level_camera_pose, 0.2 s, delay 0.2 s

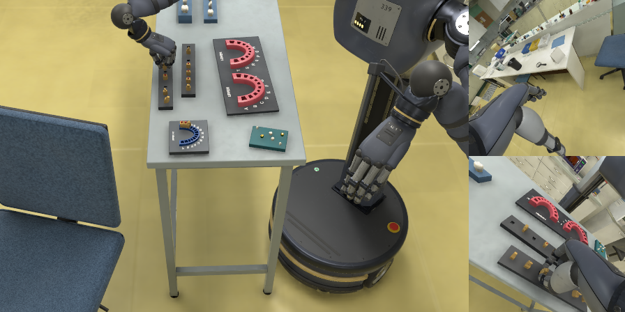R -185 1137 1377, 0 100 0, 100 0 7, 2, tips 16 34 124, 16 58 125, 6 44 64, -9 41 57, -21 41 52. L 286 844 701, 0 100 0, 73 0 69, 96, tips 15 12 123, 21 -106 124, 4 -106 125, -13 -107 122, -28 -104 102. Base. Camera 1178, 2 75 66, 100 -3 0
R454784594500600500600500507002t500500500i500500500m500500500r500500500l500500500 L572711425500600500573500569096t500500500i500500500m500500500r500500500l500500500 B500500500

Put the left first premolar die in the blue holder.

R455778593500600500598500482000t501504499i500496499r499502499
